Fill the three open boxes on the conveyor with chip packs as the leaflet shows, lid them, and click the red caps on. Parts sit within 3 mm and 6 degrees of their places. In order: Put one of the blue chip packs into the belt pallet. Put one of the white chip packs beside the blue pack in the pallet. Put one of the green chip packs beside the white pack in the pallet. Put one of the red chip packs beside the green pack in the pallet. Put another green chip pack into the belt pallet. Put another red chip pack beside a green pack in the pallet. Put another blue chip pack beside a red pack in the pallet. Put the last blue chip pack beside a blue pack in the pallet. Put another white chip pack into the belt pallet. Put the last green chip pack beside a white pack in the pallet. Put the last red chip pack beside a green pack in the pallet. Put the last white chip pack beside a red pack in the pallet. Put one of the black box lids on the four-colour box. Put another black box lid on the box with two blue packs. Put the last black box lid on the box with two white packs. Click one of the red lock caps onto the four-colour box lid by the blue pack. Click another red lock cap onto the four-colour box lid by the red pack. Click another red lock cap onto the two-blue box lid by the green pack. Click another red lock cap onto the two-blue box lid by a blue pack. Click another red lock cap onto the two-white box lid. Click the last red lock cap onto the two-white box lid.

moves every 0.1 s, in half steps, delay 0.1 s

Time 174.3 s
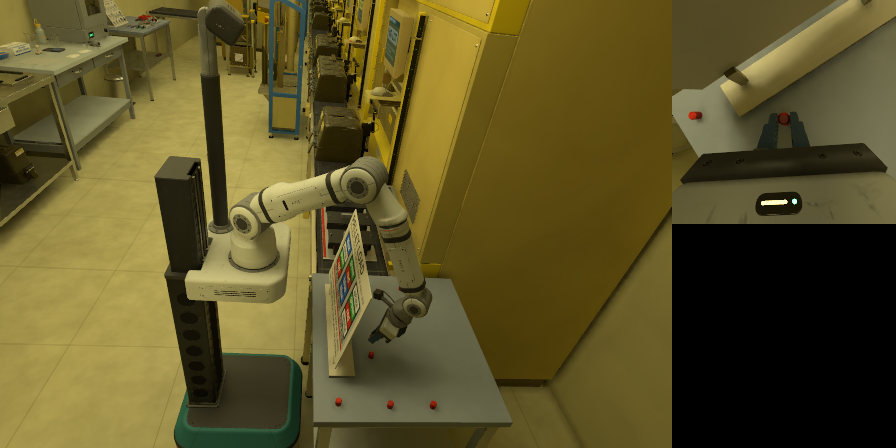C533 R561734459463591517545501590017e536602469

R502492617501522498500
R502492617503522499500
R505492615502522501500
R505492615500522500500
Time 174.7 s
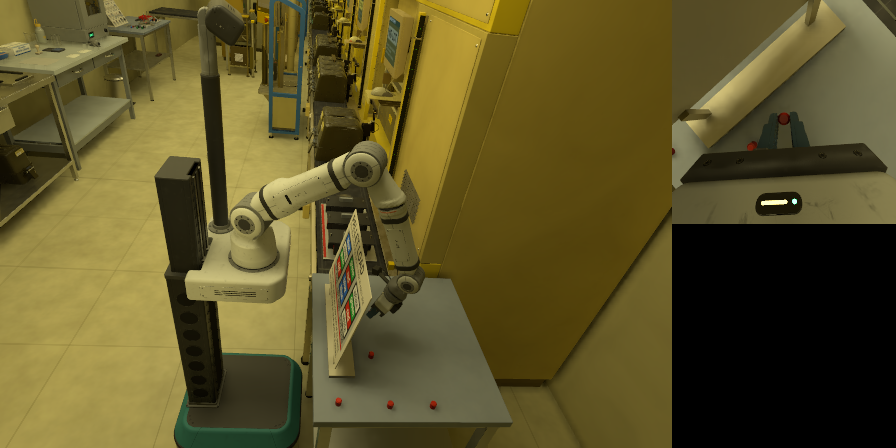C533 R561732483467591523558500582017e536598481

R505494615500522500500
R502494617502520501500
R505492615503520499500
R505492615501522498500
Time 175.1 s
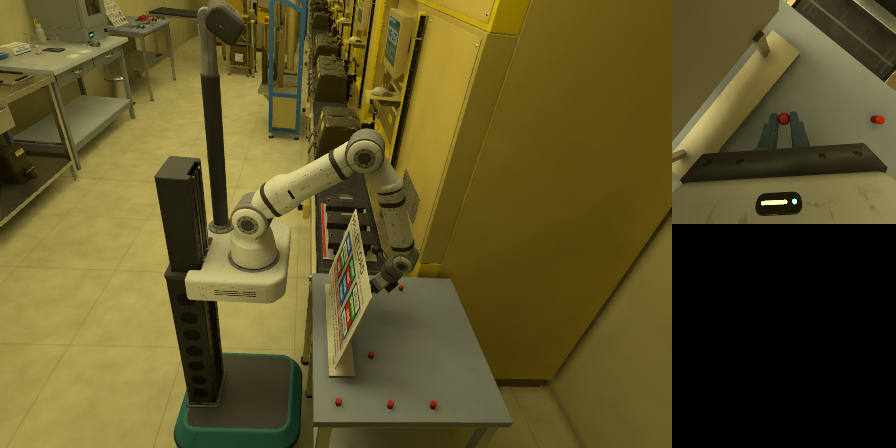C533 R562731507470591528569501573017e536595494

R505492615501522498500
R505492615500522500500
R505492614502522501500
R505492615502522501500
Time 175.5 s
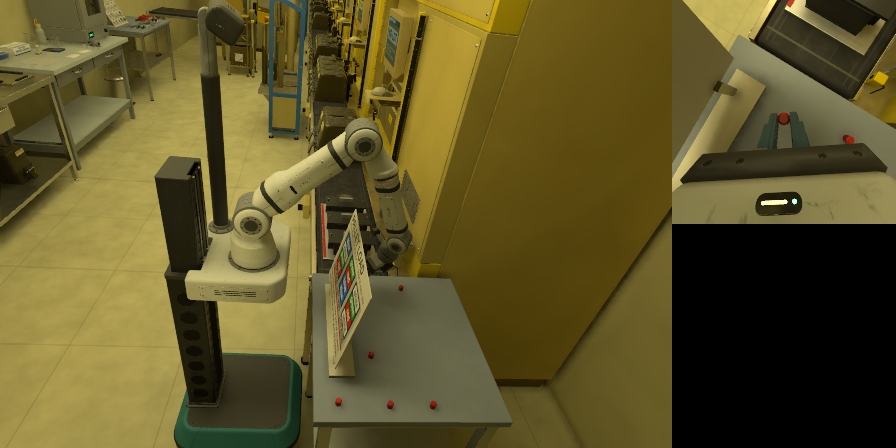C533 R562729530475591532579501561017e534593508

R505494615501520498500
R506494616501520498500
R506492616501522498500
R507492614502522501500
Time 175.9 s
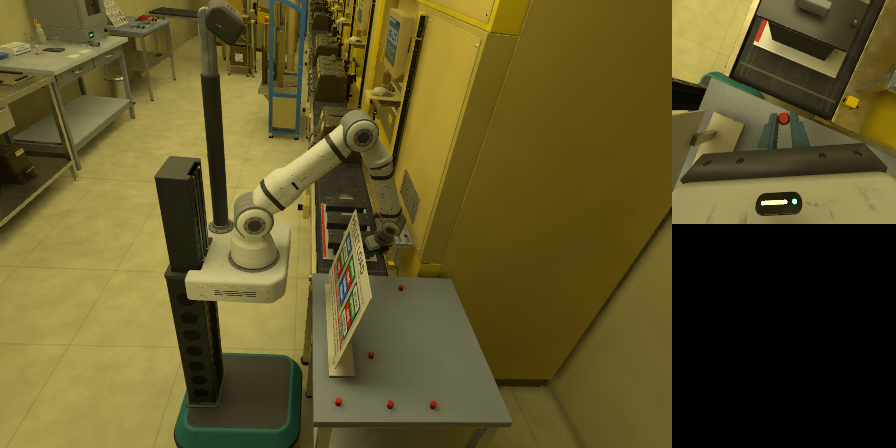C533 R563728551479592535586500551017e532593518

R505492614502522501500
R505494615500520500500
R505494615501520498500
R506492616501522498500
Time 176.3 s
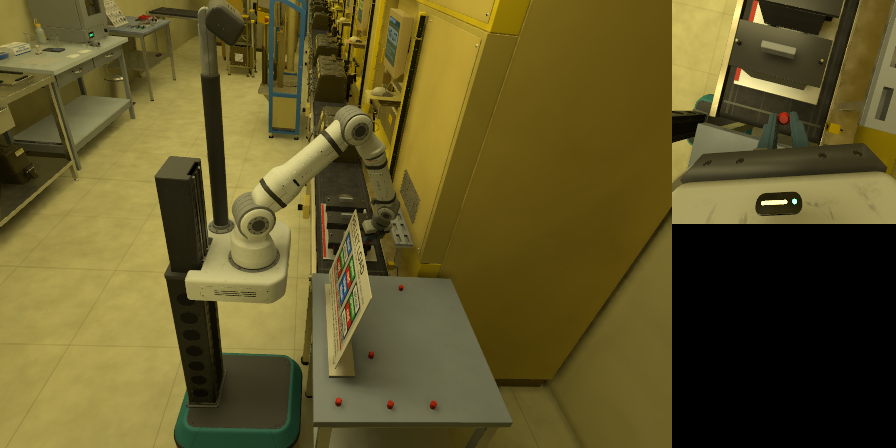C533 R563726578485592537593500536017e528594534

R507492614501522498500
R507492614500522500500
R505494615502520501500
R505492615503520499500
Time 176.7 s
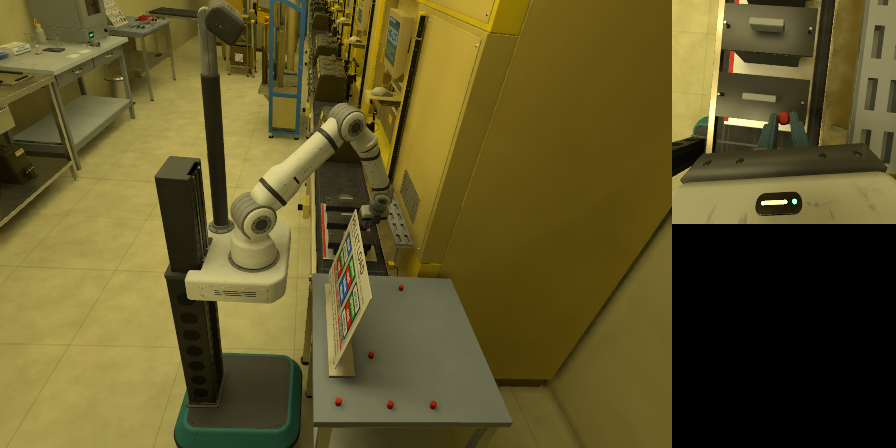C533 R564725601491592539598501521017e524597546

R505492614501520498500
R505492614500522500500
R505492614500522500500
R505492614501522498500
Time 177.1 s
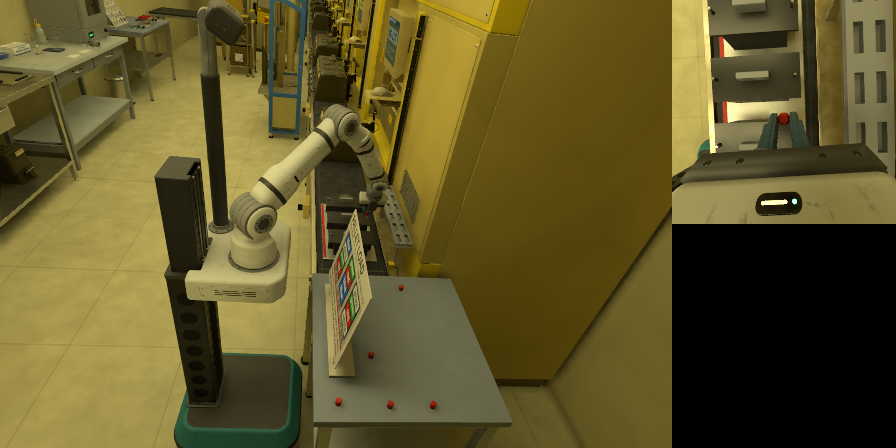C533 R565724622496592540600501508017e521601554

R505492614501520498500
R505492614501520498500
R505494614500520500500
R505492614500522500500
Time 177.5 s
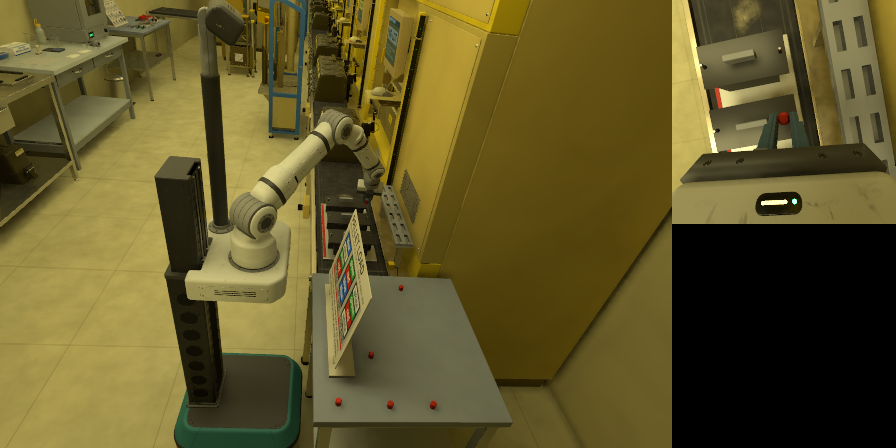C533 R566722648503592540600500492017e517612568

R505492614503522499500
R504494611503522499500
R504506600501518498500
R505520588500516500500
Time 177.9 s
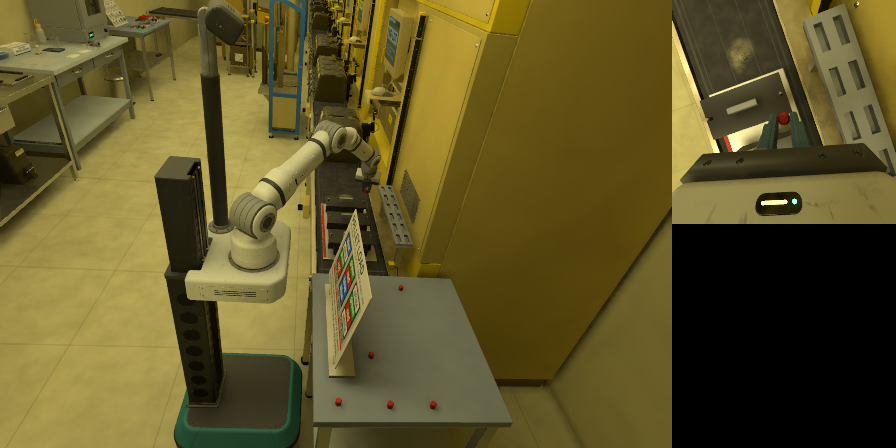C533 R566721671509592539597500478017e514627579

R505544560500512500500
R502562533
R502560511503502499500
R501544503
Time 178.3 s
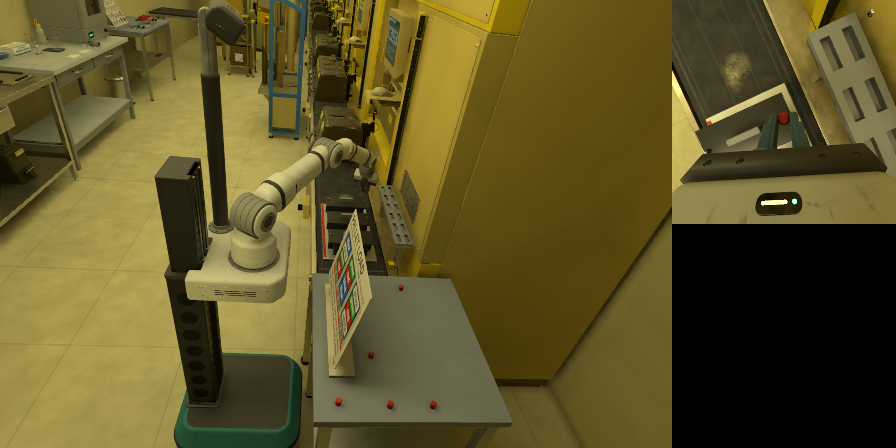C533 R567732679511592539596500472017e514643584

R500522500
R498508499
R500500500
hold
hold
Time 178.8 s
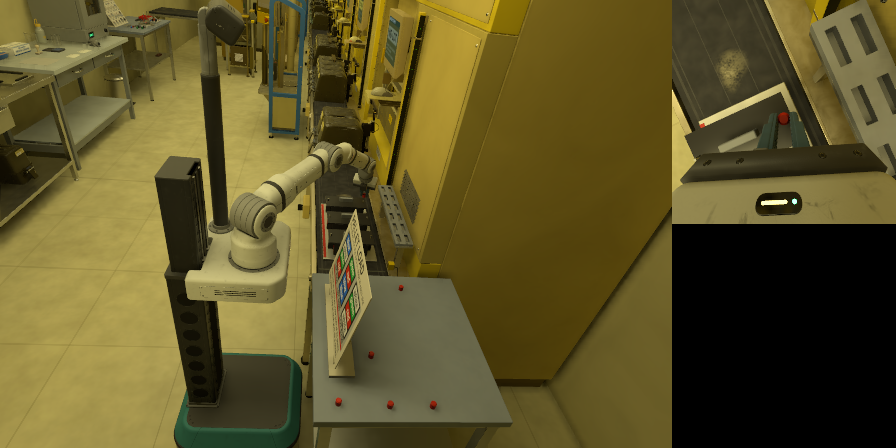C533 R567735679511591539596500472017e514645584

R499504497
R499508497
R500510496
R501512496
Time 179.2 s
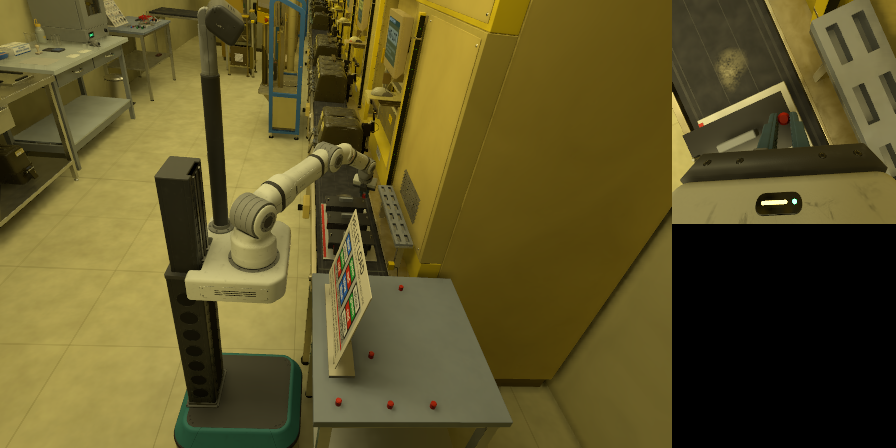C533 R567736679511591539596500472017e514645584

R501512496
R500512496501500498500
R499510497
R500510500
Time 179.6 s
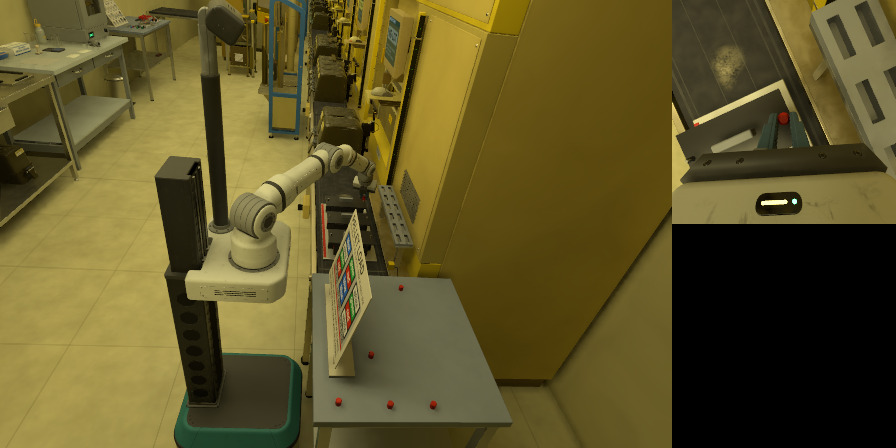C533 R567739678512591540596499472017e514646584

R500512500
R500512500
R500510500
R500512500
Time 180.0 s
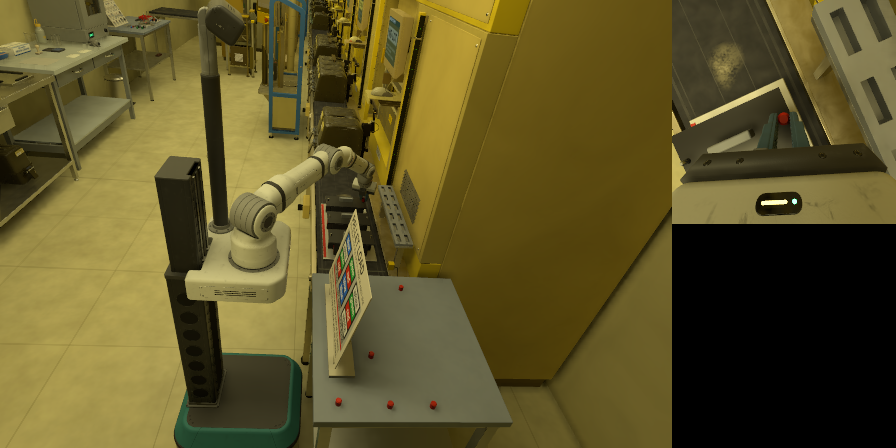C533 R567741678512591540596499472017e514647584

R500512500
R501512498
R501512498
R501518498
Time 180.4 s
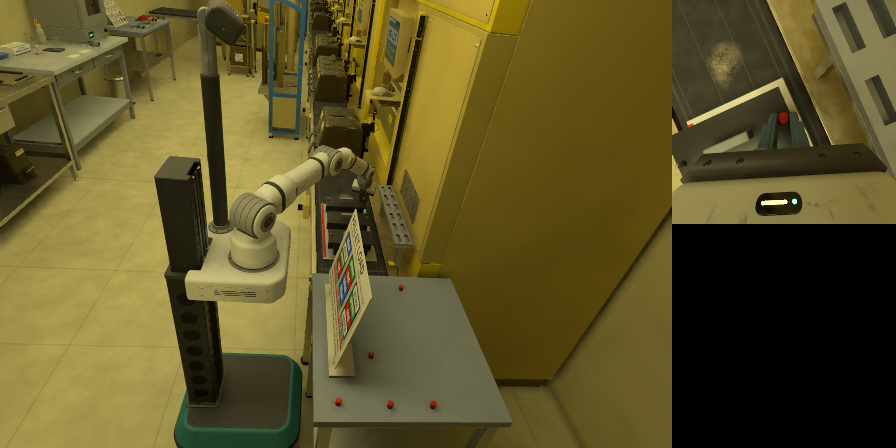C533 R567742678512591540596499472017e515649584

R501522498
R502502501500500500500
hold
hold
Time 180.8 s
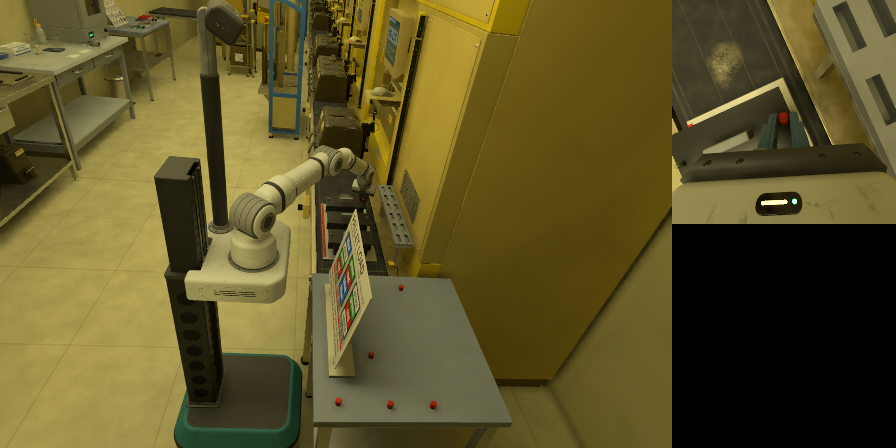C533 R567742678512591540596500472017e515649584

hold
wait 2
R500500500
hold
hold
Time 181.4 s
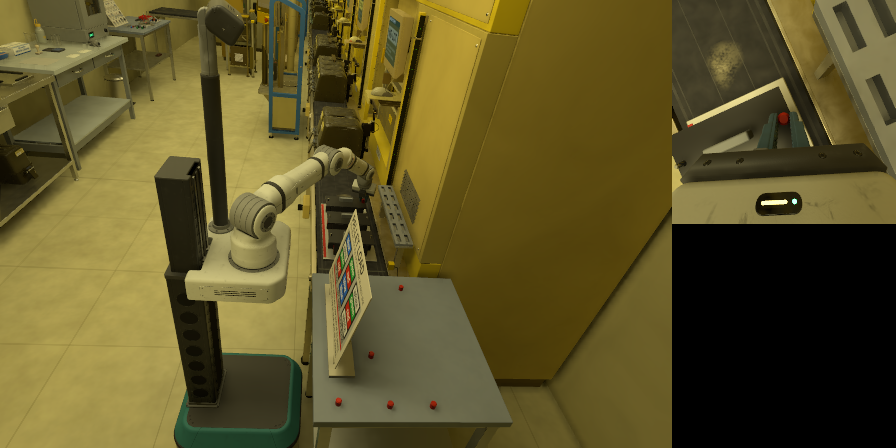C533 R567742678512591540596500472017e514648584

hold
hold
R500500500500500500522
hold
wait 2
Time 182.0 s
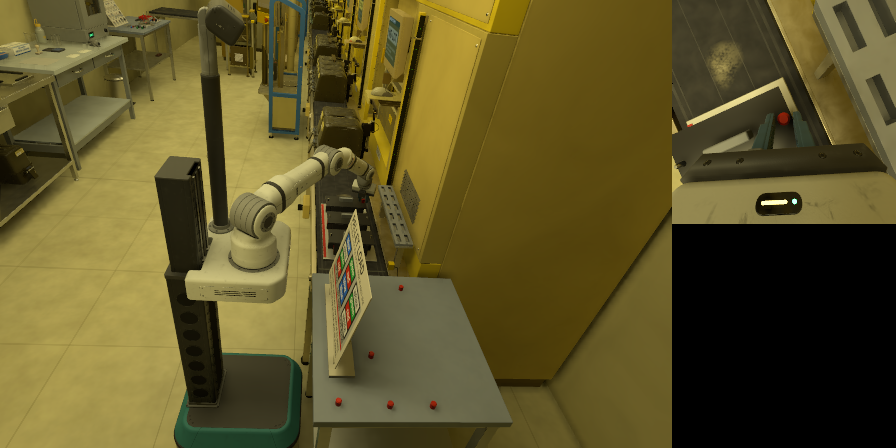C533 R567743678512591540596500472035e514649584

hold
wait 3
R500480500
R501458496497500501500
R502432488
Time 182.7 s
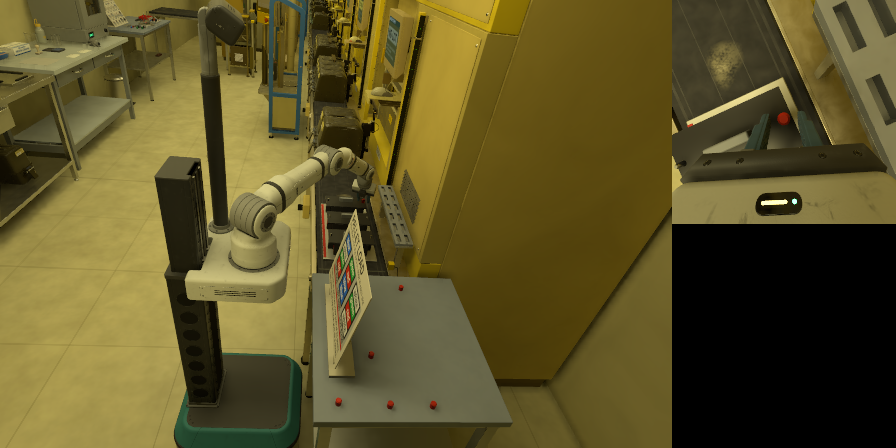C533 R567740679512591540596500472039e514646584

R505424472
R510434446500502500500
R514458420497502501500
R516484399
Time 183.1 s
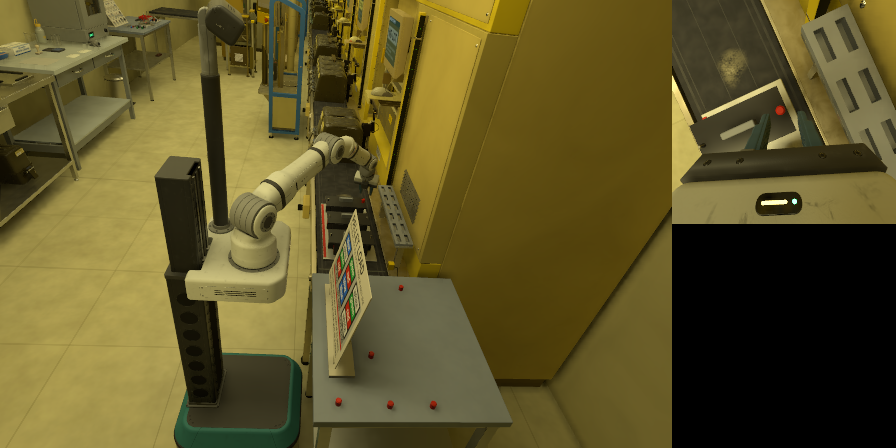C533 R569727670512591539596499471039e515628578

R519496389496502500500
R519502385495502502500
R519502385
R521502386495500502500
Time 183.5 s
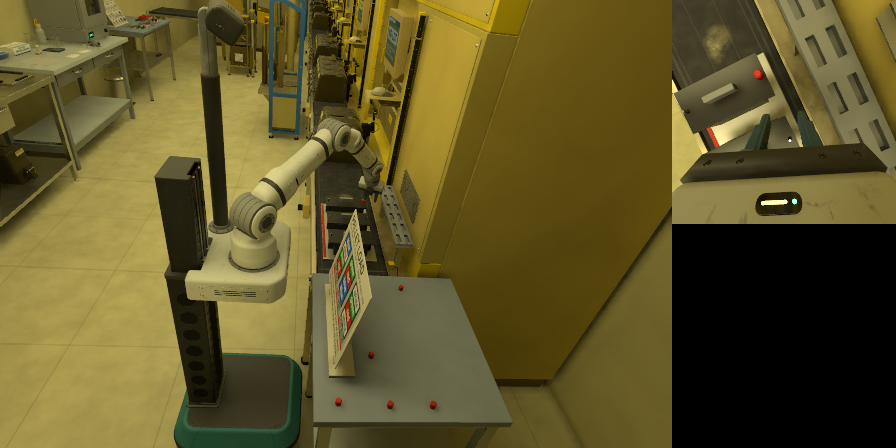C533 R572726651512592537596499470039e518617571

R521500386493500502500
R521500386490500503500
R521500386490500505500
R523498386488500504500
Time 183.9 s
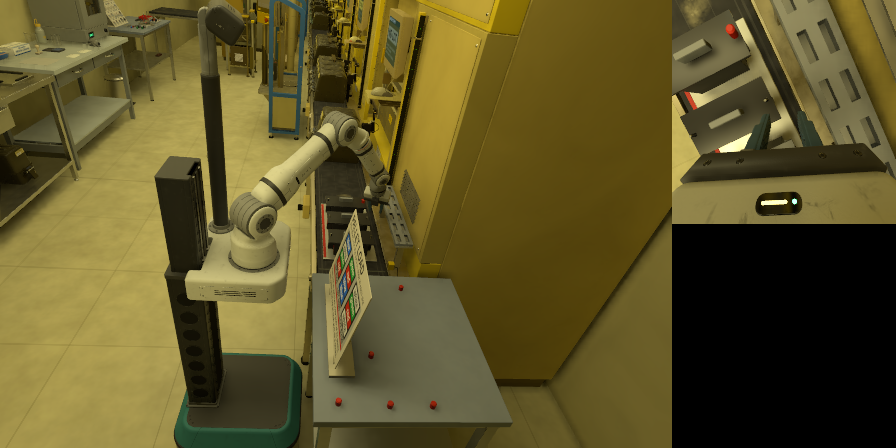C533 R577726627511594534596499470039e521608560

R523496385485498505500
R523496385483498506500
R525496385483498506500
R525496385483498504500
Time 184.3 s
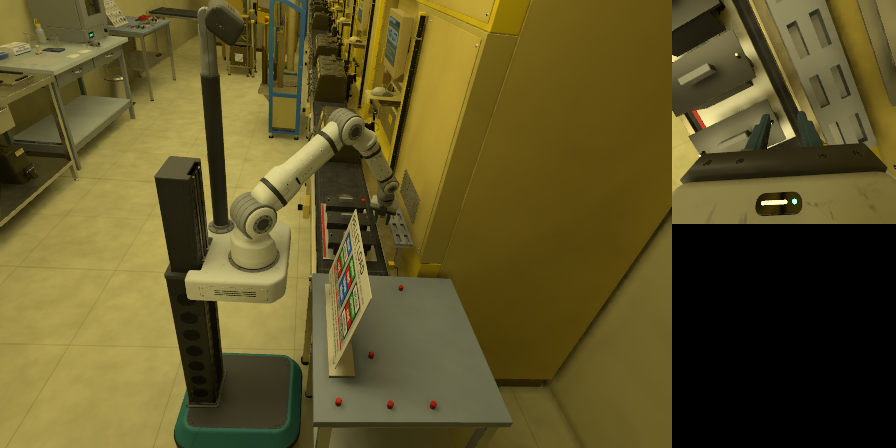C533 R582725601507597523596500471039e526601548

R525496385485500505500
R525498385488502504500
R525502385490504503500
R524504387496508500500
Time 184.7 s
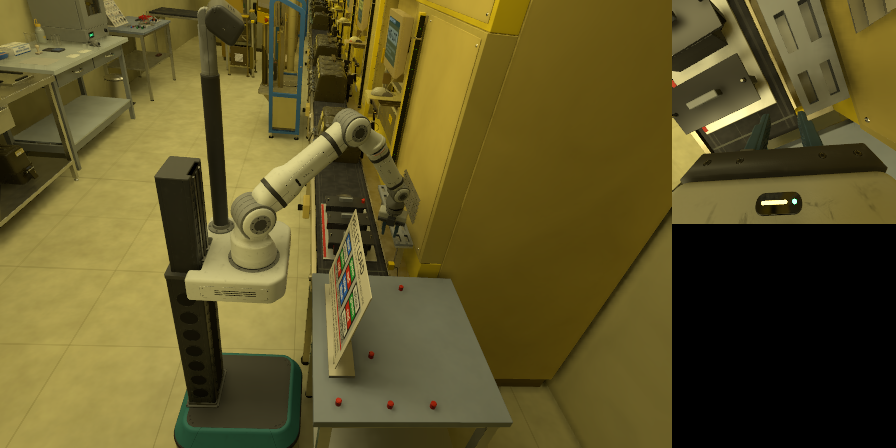C533 R588725577504599514596500471039e530598537

R524506387498510499500
R526508390503512499500
R525512392504514500500
R526516394505516498500
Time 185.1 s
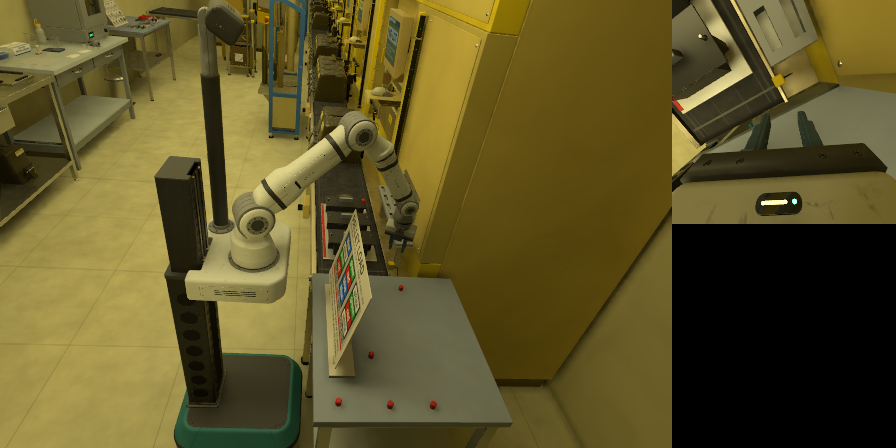C533 R593727554506599514593500464039e534597525

R524524400506514496500
R517542423506510496500
R509560448503508499500
R506560474
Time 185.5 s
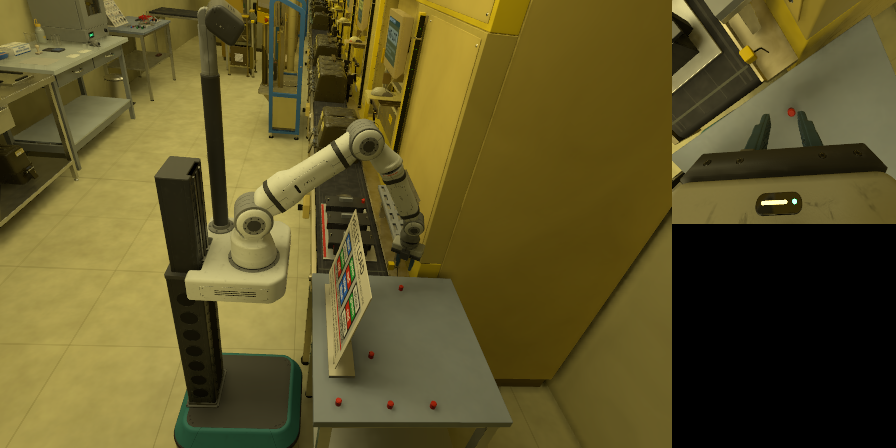C533 R597733536509598518590500456039e540601515

R503546493
R500524500
hold
R500500500
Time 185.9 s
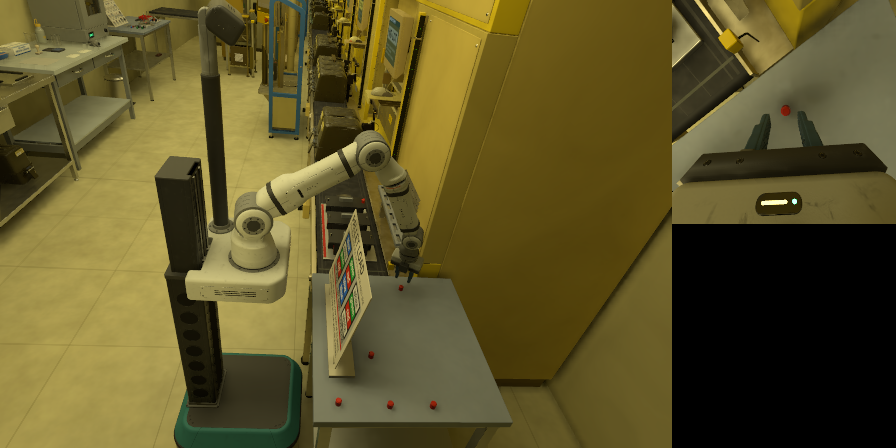C533 R598741534509598518589500455039e543606515

hold
hold
R500512500
R502528501501500498500
R503544499503500499500
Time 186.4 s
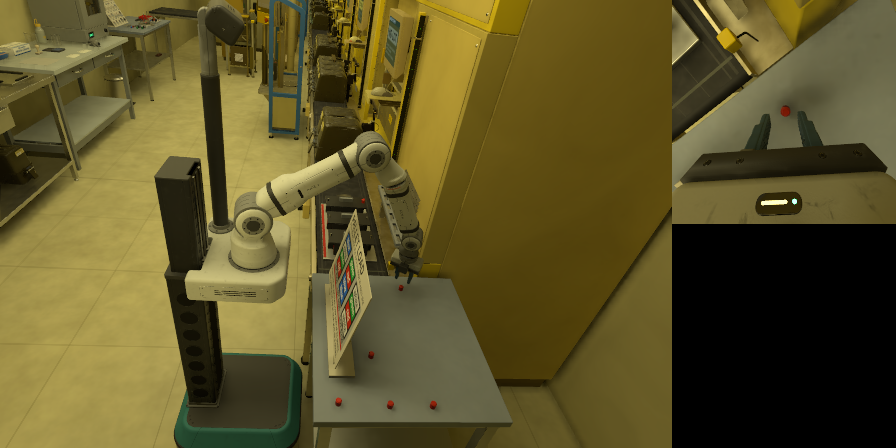C533 R598744534509598518589500455039e544608515

R503548499
R501542498
R500530500
R500516500
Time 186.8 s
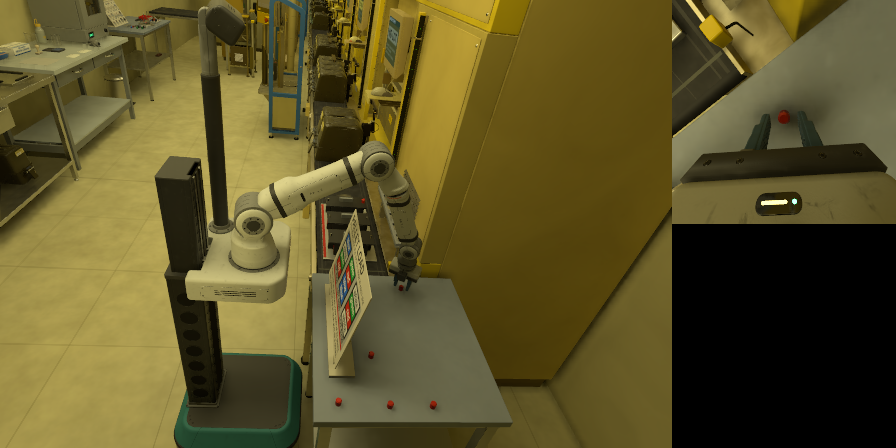C533 R599753534509598519589500455039e548614515

R500506500
hold
R500498500500500500470
hold
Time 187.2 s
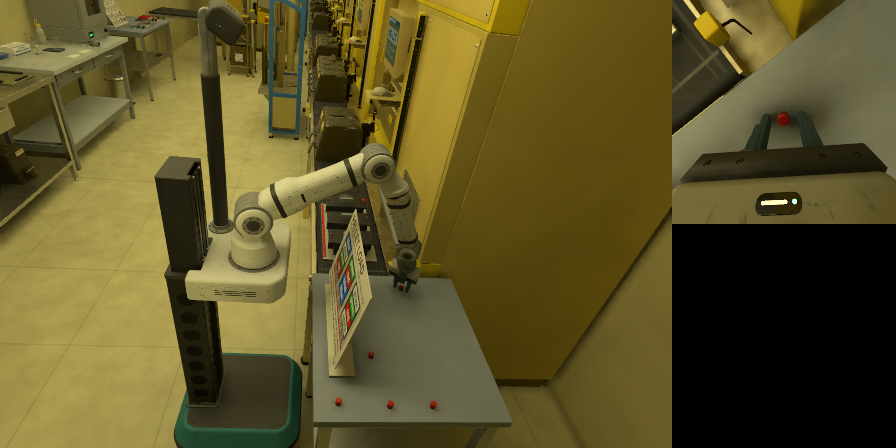C533 R599753534509598519589500455036e549615515

R500500500
hold
hold
hold
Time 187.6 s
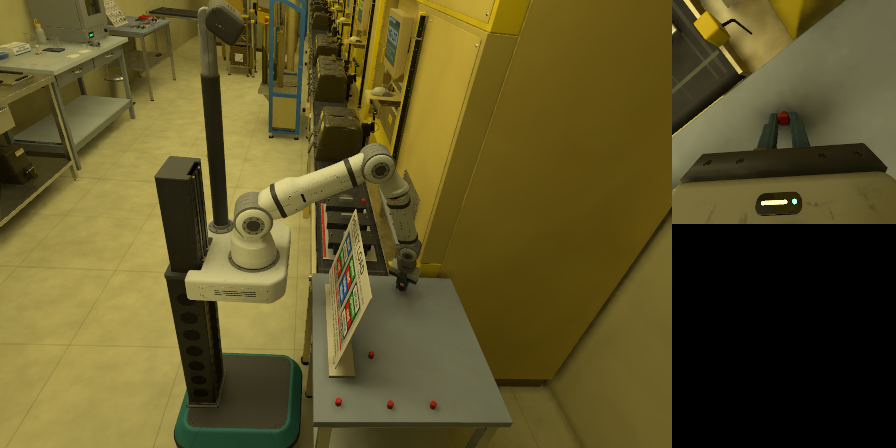C533 R599753534509598519589500455017e549615515

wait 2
R500480500
R499458502
R496432509501498498500
R487422523
R476430546500494500500
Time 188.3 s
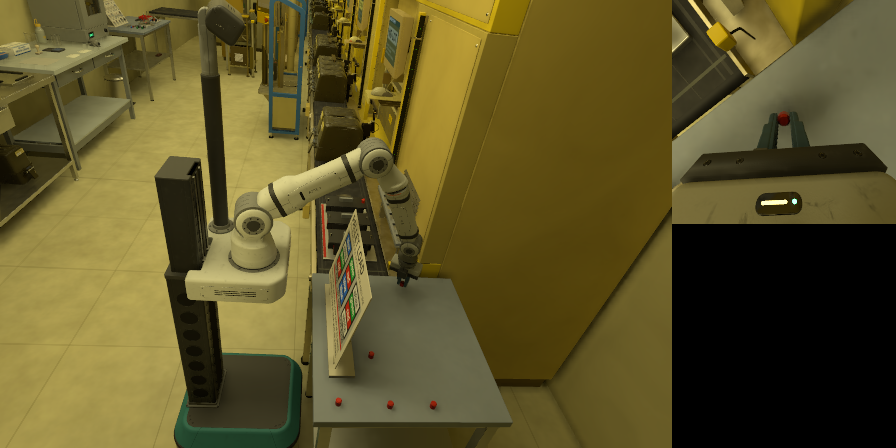C533 R598744535510598519589499455017e543605516

R462448569499492502500
R453470589499490502500
R450484596499490502500
R449490598500490500500
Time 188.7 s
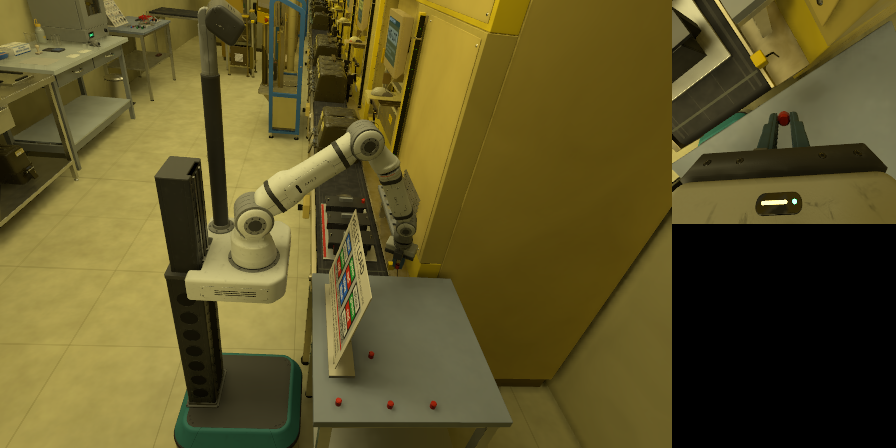C533 R590734550509598519592500460017e536599525

R449488598502490501500
R446488599502490501500
R446490599500490500500
R448490600500490500500
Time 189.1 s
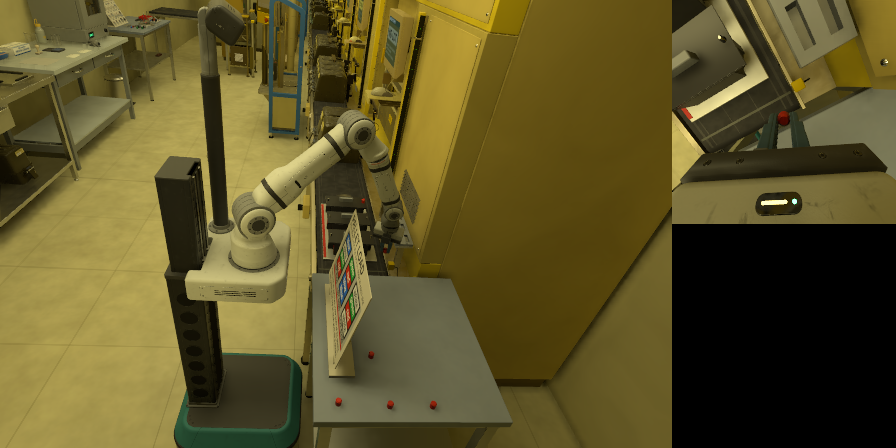C533 R579732570507598520594500467017e529597537

R449488598500488500500
R449488598500488500500
R449488598500490500500
R448490600502490501500
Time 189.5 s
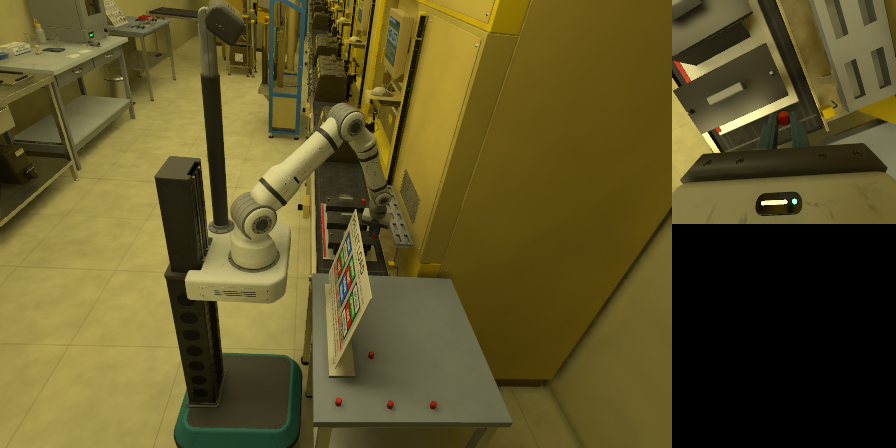C533 R568730591506598520597499475017e521597548

R448490600502490501500
R447490598500490500500
R449490598500490500500
R447490598499488502500
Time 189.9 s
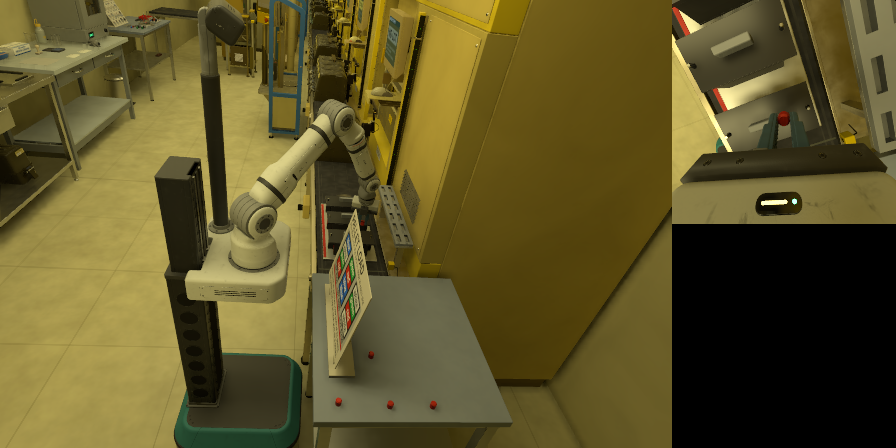C533 R557728611504598520598499481017e514598559

R448490600501488503500
R448488600502490501500
R449488598500490500500
R449488598500490500500
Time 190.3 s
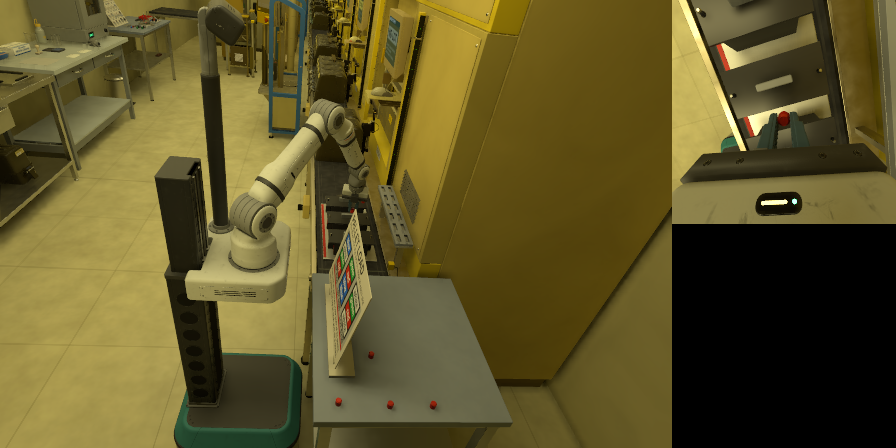C533 R548726629502598520599500488017e509601566

R448490600500490500500
R448490600502490501500
R448490600502490501500
R449490598500490500500
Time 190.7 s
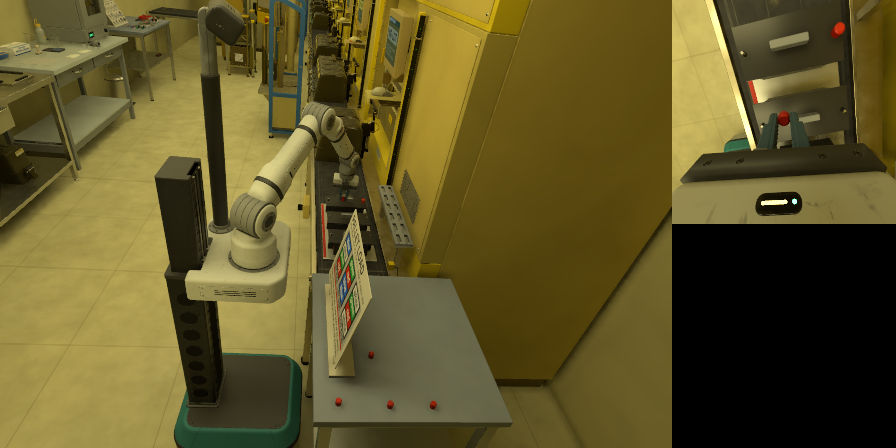C533 R536724652500598520600500496017e500609577

R450492596500490500500
R453502589501490498500
R460518575502492501500
R472544549502494501500
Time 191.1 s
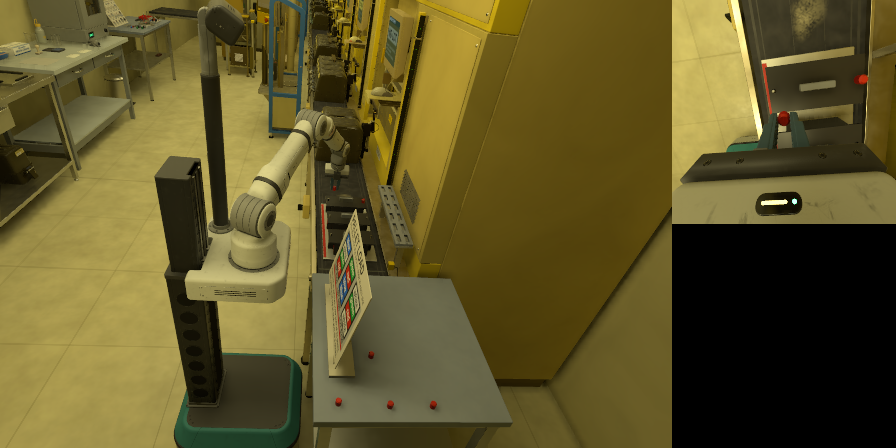C533 R525723671499598519600500503017e495621586

R487562527
R494560510
R499544502
R500522500
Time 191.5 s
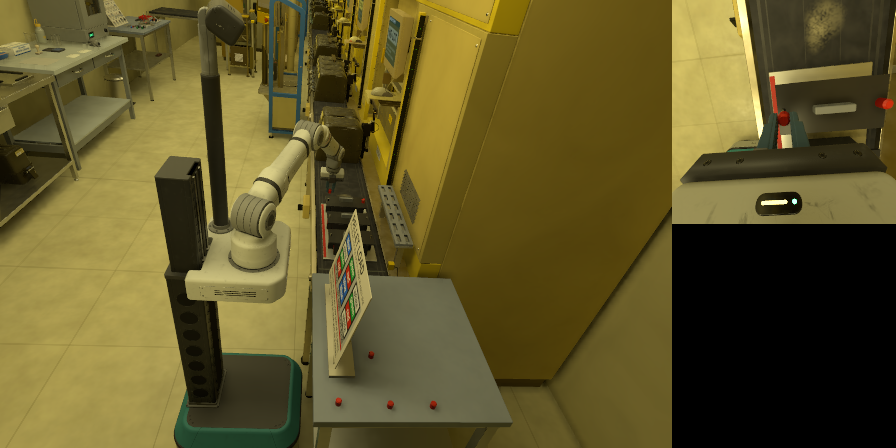C533 R523734676499598520600500505017e495630590

hold
hold
hold
R499502497
R499506497
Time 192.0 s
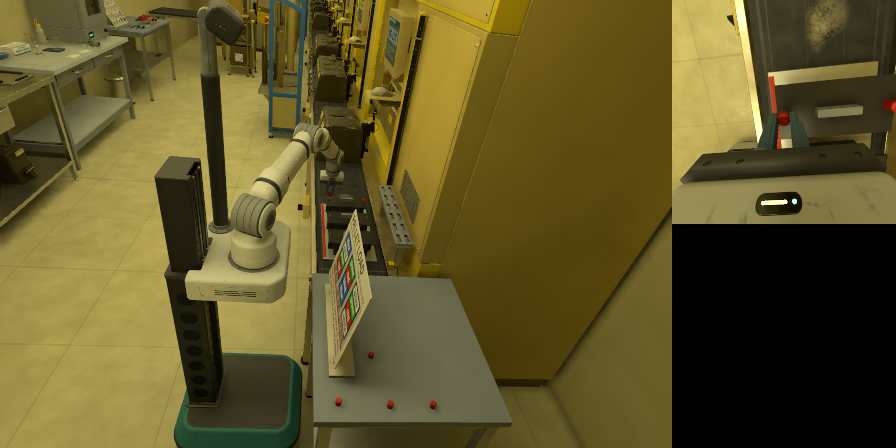C533 R523736676499598520600500505017e495631590

R499510497
R499512497503500499500
R499512497
R499510497
